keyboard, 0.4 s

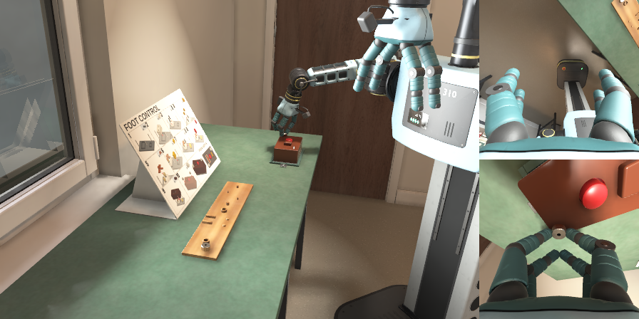R 171 536 1561, -23 95 20, -64 0 -77, 17, tips 18 -17 131, 19 17 130, -19 8 128, -19 -7 128. L 259 165 685, 0 100 0, -44 0 90, 112, tips 19 66 131, 19 -66 131, -19 -66 131, -19 66 131. Base. Camera 617, 1 39 92, 100 -2 0

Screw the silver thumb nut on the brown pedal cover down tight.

R> d2 w1 e11 z9 thumb 0 -11 2 index 1 12 2 middle 0 5 0 ring 0 -5 0
